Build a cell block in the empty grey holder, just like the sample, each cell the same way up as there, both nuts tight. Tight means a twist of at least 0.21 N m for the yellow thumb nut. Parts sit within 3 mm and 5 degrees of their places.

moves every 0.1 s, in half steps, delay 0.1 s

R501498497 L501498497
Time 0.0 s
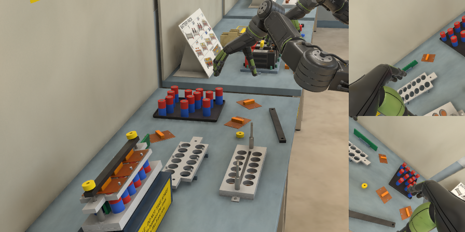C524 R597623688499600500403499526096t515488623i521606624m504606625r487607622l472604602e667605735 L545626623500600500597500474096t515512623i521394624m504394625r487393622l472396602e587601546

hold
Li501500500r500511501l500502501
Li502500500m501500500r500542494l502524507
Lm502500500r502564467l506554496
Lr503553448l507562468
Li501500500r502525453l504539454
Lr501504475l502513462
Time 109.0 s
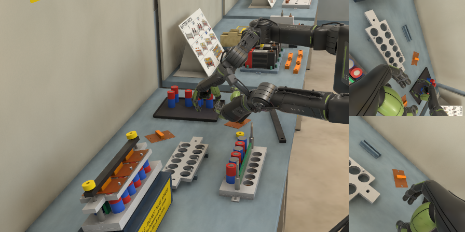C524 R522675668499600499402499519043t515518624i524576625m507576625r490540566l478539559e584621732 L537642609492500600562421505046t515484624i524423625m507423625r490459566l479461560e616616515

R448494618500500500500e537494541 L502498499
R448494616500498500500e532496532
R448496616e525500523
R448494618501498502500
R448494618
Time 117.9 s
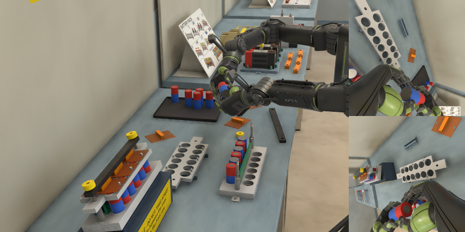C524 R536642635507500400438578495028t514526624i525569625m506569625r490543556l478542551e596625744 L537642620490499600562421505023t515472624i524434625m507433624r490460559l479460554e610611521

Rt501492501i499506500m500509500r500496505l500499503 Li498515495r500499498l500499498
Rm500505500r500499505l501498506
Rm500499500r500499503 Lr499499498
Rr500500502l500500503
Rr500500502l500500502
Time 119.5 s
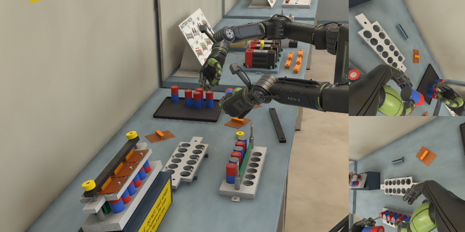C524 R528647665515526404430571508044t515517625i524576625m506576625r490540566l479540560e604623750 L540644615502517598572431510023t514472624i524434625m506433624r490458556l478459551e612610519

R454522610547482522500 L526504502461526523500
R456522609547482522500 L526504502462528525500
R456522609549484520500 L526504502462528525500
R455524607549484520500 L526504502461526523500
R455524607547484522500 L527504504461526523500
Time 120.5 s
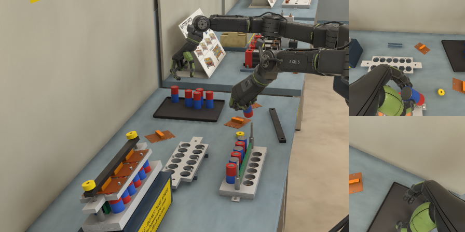C524 R503664728513592464405523524044t515517625i524576625m506576625r490540566l479540560e596620745 L553651616519583553597477501023t515472624i524434625m506433625r490457556l478458551e610591528

R460530597545484521500 L529518505463526523500
R468538576537488517500 L529522505463526523500
R478544549525492513500 L529526505463526523500
R489538523515496508500 L527530504465524522500
R497526505 L524536503472520518500
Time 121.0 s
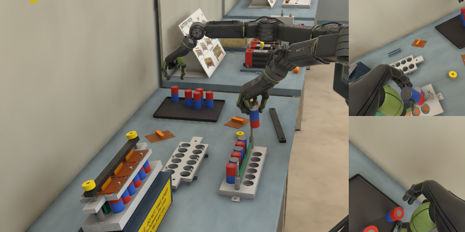C524 R493674752501600498401501515044t515517625i524576625m506576625r490540566l479540560e592624741 L560657616508598516598496482023t515472624i524434625m506433625r490457556l478458551e608583537

R501512497 L517548501482514510500e478506530
L510560499491506505500
L504564499497502503500
L502560499
L502546499
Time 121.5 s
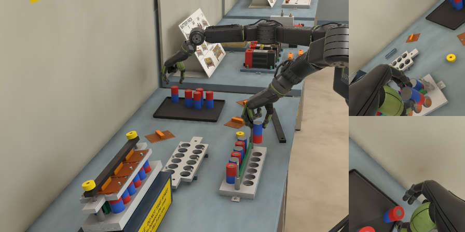C524 R492678753500600501401500515044t515517625i524576625m506576625r490540566l479540560e592625741 L563670617499600500596501472023t515472624i524434625m506433625r490457556l478458551e602587543

L504528499t502473490i498514495m500513495
L503512497
hold
hold
hold
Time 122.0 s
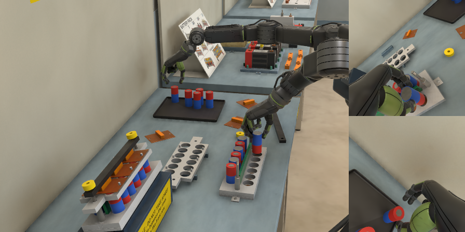C524 R492678753499600501401499515044t515517625i524576625m506576625r490540566l479540560e592625741 L563679616499600500596501471023t515472624i524434625m506433625r490457556l478458551e600593544

hold
hold
R505496496
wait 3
R503502497 L504500499
R503512497 L504502499e497498505
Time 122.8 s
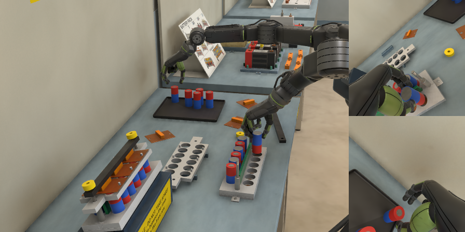C524 R492678753500600501401499515044t515517625i524576625m506576625r490540566l479540560e592625741 L563679616499600500596501471023t515472624i524434625m506433625r490457556l478458551e600593544

R503524497498500501500 L504506499502500499500e497500505
R504532499t500506500i500494500m500495500 L502506499
R503528497t500512500i500488500m500488500 L504508499502500499500
R505518496t499512500 L504508499
Rt500503499i500499500m500499500 L503512497
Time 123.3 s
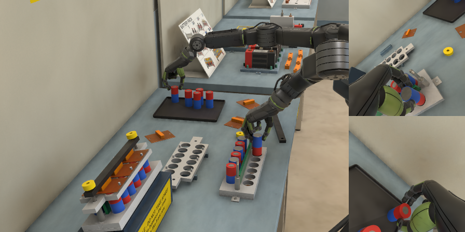C524 R492686753500600500401500515029t515524625i524568625m506569625r490540566l479540560e592628740 L563682617500600502596501472023t515472624i524434625m506433625r490457556l478458551e599594544

Rt501512497i499496499m500496498r500500499l500500499 L501514497
Rt502524492i498490497m499490496r500500497l500500497 L502512499
Rt503531488i498485495m499485494 L502510499
R501498497t503529489r500500497
R501496497t502525491i498486496r500500497l501501498
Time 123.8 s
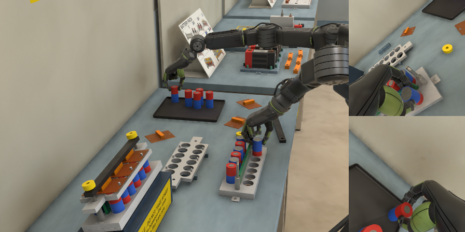C524 R493686753499600500401499515024t516529624i524567625m505568625r490540563l479540557e592629740 L563685616500600502596501472023t515472624i524434625m506433625r490457556l478458551e598597544

R503486497t501521493i498488497m500487496l501501498
R504472499r500500497l501501498
R504446499r500501497l500500498
R503426497l500500498
R503416497t502523492i498487496m500487495r500501497l500500498e496462501
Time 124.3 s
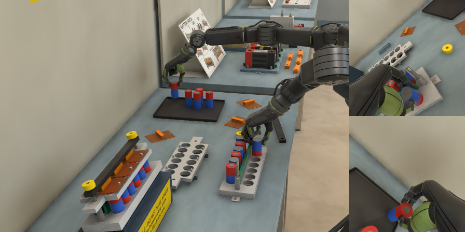C524 R492679753499600500401499515024t515528624i524566625m505567625r490541559l479541554e593627741 L563685617500600502596501472023t515472624i524434625m506433625r490457556l478458551e598597544

R504420499t502526491i498486496m500486494l500501498e495464497
R504438499t502529489i498485495m500484493r500501498
R503462497t502528489l500501499
R503480497r499501499
Rm500485494r499501499l500500499
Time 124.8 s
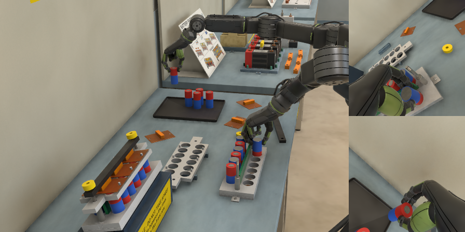C524 R493664753499600500401499515024t515528624i524566625m505567625r490542556l478542552e593620742 L563685616500600502596501472023t515472624i524434625m506433625r490457556l478458551e598597544

hold
hold
R509496482500496500500 Lt501486496i499508498m500507498
R515496463500492500500t502527490r500501500 Lt500501500i500501500m500501500
R524494431500486500500 Lt500502500i500498500m500498500
R534494405500480500500 Lt500503500i500495500m500496500
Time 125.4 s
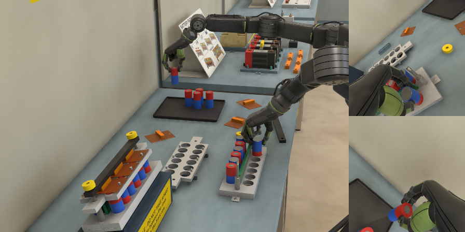C524 R494664749499600500401499512024t515528624i524566625m505567625r490543556l478542551e594620743 L563685617500600502596501472025t515473624i524434625m506433625r490457556l478458551e598597544

R538494386500474500500 Lt500506500i500493500m500493500r500501502l500501501
R541492381500472500500t502526491i498486496m500486494 L503496497m500493500r500502504l501503503
R540494377500472500500e506498506 L504488499t500504500i500498500r500501503l500501504
R540494379499472498500e496496499 L501476497m500497500r500501506l501501503
R540494377497472499500e490498495 L500458494502498499500t501500500m500499500l501501506
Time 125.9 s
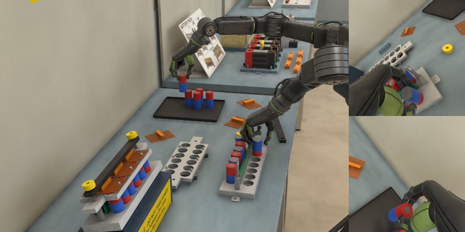C524 R503663720499600501401499489024t515528624i524566625m505567625r490543556l478542551e600620748 L563685616500600502596501472039t514480624i524427625m506425625r490459559l478460553e598597544

R540494377498474501500t502525491i497487496e484500490 L498448486507496496500t501504500i499496500m500497500r500500504
R540494379500474500500e479498486 L492448469516490491500m500499500r500500502
R542492379500472500500e472498480 L487456447524482484500r500500502
R540492377500472500500 L484464432529478480500
R540494377500472500500 L481468424535476478500
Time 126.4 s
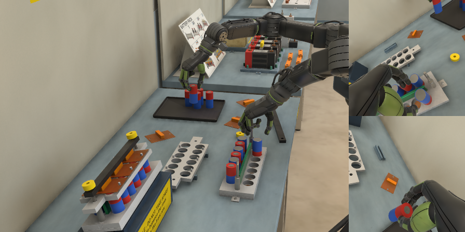C524 R512662691499600500406499467024t515528624i523566625m505567625r490543556l478542551e596619745 L562674612504599510597498477045t515483624i523424625m506422625r490459564l479461559e606590534

R540496379499474498500 L479470423537474477500
R541494381497474499500 L479470425537474477500
R541494381498472501500 L482470426537476477500
R541494381500472500500 L482470426537476477500
R538494380500474500500e454486437 L484474425536474475500e525528475
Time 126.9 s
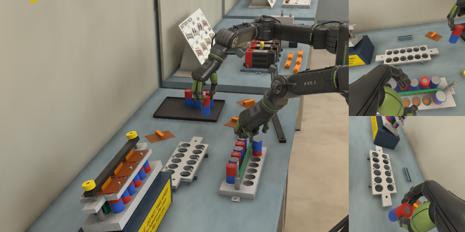C524 R523661655499600500418499442024t515528624i523566625m505567625r490543556l478542551e585620734 L556664592519586547598480498046t515484624i523423625m506423625r490459565l479461559e621596515

R538494380498474501500e456482430 L484474425536474475500e539542466
R539494382498472501500 L484470427537474477500e537554467
R541494383500472500500 L486474427537476477500e528544476
R541492381499474503500 L483470428537476477500
R540496384498474501500 L483474430537474477500
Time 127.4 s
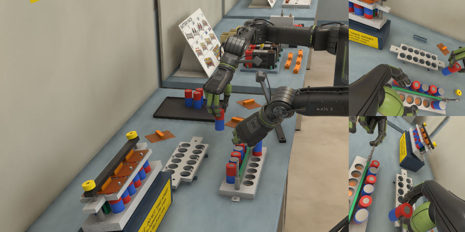C524 R534661623499600500436499423024t515528624i523566625m505567625r490543556l478542551e574618714 L551656572520560577590458510046t515484624i523423625m506423625r490459565l479461559e632607506

R540496384500472500500 L484474432537474477500
R540492384498472501500e481494399 L484474432536474475500
R540492384498474501500 L486474431536476475500
R538494386498474501500 L486474433537476477500e505532496
R536504398498476501500 L486474437535476478500e503540497
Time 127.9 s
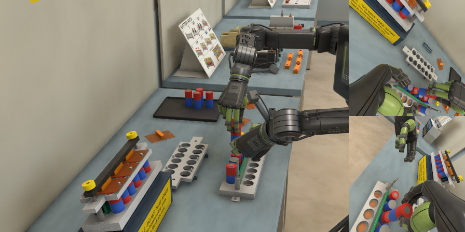C524 R543660593499600499455499411024t515528624i523566625m505567625r490543556l478542551e568617688 L546649555510530595577437511046t515484624i523423625m506423625r490459565l479461559e636613503

R529514417499480503500 L488476443531478479500e499536498
R519532449499488503500 L491482459525484486500e498522501
R510552478498494501500e506518479 L496488476516488491500e496516501
R505560496e503540491 L499490492507494496500
R501558502e503546491
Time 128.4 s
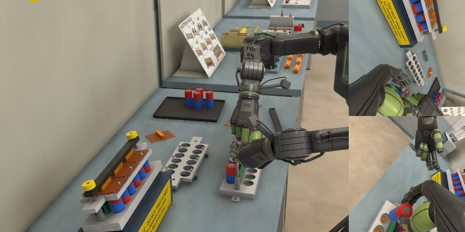C524 R550666571499600499471499404024t515528624i523566625m505567625r490543556l478542551e569621670 L542643540494501600563423505046t515484624i523423625m506423625r490459565l479461559e637621502

R501548504 L501498504
R501528502
R503512501
hold
R503496503
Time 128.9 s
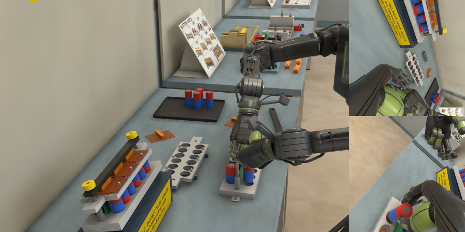C524 R550679570499600499472498404024t515528624i523566625m505567625r490543556l478542551e569628670 L541643539493500600562422504046t515484624i523423625m506423625r490459565l479461559e637621502

hold
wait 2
R502496506 L502496506
R501496508 L503496508
hold
hold
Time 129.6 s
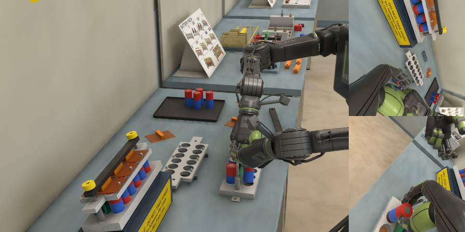C524 R550678571499600499472498404024t515528624i523566625m505567625r490543556l478542551e569628671 L541642539493500600562422504046t515484624i523423625m506423625r490459565l479461559e637621502

hold
R501500502
R501504502
R501508502501500497500 L501498504
R503510503
